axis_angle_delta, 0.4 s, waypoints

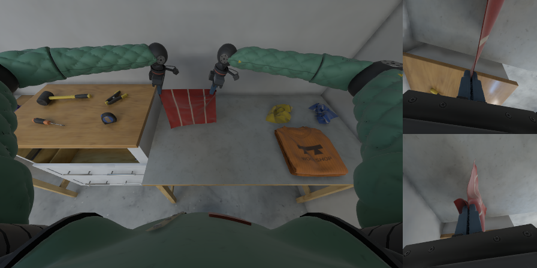R 792 -59 1085, 9 26 -96, -100 0 -9, 2. L 792 237 1085, 8 21 -97, -100 0 -9, 2. Base. Head 0 53. Camera 142 1 1552, 60 0 -80, 0 -100 0

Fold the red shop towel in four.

right position: -4.9 0.0 -5.3; rotation: -0.02 -0.99 0.11 4.2; gripper: 0.0
left position: -4.9 0.0 -5.3; rotation: 0.00 -1.00 -0.02 4.3; gripper: 0.0
base: 0.0 0.0 0.0
head: -0.1 0.0
